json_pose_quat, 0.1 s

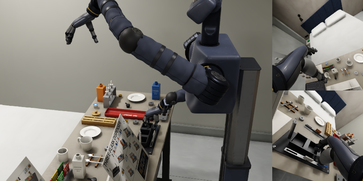R 290 -344 81, 5 -1 -100, 97 -22 5, 17, tips 15 31 124, 24 63 126, 6 63 125, -10 41 63, -22 40 57. L 589 -109 677, 0 0 -100, -100 0 0, 96, tips 15 12 123, 21 -106 124, 4 -106 125, -13 -107 122, -28 -104 102. Base. Camera 271 1396 1183, 5 -89 -45, -100 -5 -2
{"right": {"position": [0.290, -0.344, 0.081], "rotation": [0.020, 0.782, 0.622, 0.017], "gripper": 0.017, "thumb": [0.015, 0.031, 0.124], "index": [0.024, 0.063, 0.126], "middle": [0.006, 0.063, 0.125], "ring": [-0.010, 0.041, 0.063], "little": [-0.022, 0.040, 0.057]}, "left": {"position": [0.589, -0.109, 0.677], "rotation": [0.000, -0.707, 0.707, 0.000], "gripper": 0.096, "thumb": [0.015, 0.012, 0.123], "index": [0.021, -0.106, 0.124], "middle": [0.004, -0.106, 0.125], "ring": [-0.013, -0.107, 0.122], "little": [-0.028, -0.104, 0.102]}, "base": [0.000, 0.000, 0.000]}

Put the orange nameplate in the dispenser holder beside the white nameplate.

{"right": {"position": [0.341, -0.357, 0.086], "rotation": [0.015, 0.777, 0.630, 0.010], "gripper": 0.018, "thumb": [0.015, 0.030, 0.124], "middle": [0.006, 0.063, 0.126], "ring": [-0.010, 0.041, 0.064], "little": [-0.021, 0.039, 0.058]}, "left": {"position": [0.590, -0.110, 0.677]}}
